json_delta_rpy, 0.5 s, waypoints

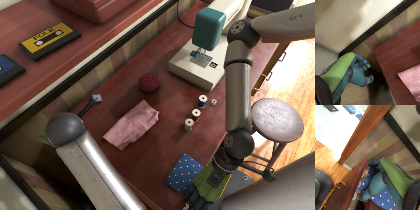R 253 137 -9, 6 0 -100, 15 99 1, 96, tips 15 -10 122, 21 100 126, 4 102 126, -12 99 121, -28 99 105. L 688 206 107, 0 0 -100, -100 7 0, 27, tips 15 -26 124, 21 -68 125, 4 -68 126, -12 -67 122, -27 -70 109. Camera 335 288 648, 27 -48 -83, -89 -46 -2

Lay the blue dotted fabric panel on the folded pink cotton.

{"right": {"position": {"x": 0.0, "y": 0.0, "z": 6.1}, "grip": 0.75, "thumb": {"thumb_x": 0.0, "thumb_y": 14.6, "thumb_z": 4.7}, "index": {"index_x": 0.0, "index_y": -14.8, "index_z": 0.7}, "middle": {"middle_x": 0.0, "middle_y": -13.8, "middle_z": -0.1}, "ring": {"ring_x": -0.7, "ring_y": -5.0, "ring_z": 0.0}, "little": {"little_x": -0.1, "little_y": 2.3, "little_z": -1.5}}, "left": {"position": {"x": 0.0, "y": -0.1, "z": 0.0}, "thumb": {"thumb_x": -0.1, "thumb_y": 0.2, "thumb_z": 0.2}, "index": {"index_x": 0.1, "index_y": -0.1, "index_z": 0.3}, "middle": {"middle_x": -0.2, "middle_y": -0.2, "middle_z": -0.8}, "ring": {"ring_x": 0.0, "ring_y": -0.1, "ring_z": 0.0}, "little": {"little_x": 0.1, "little_y": -0.1, "little_z": 0.0}}}
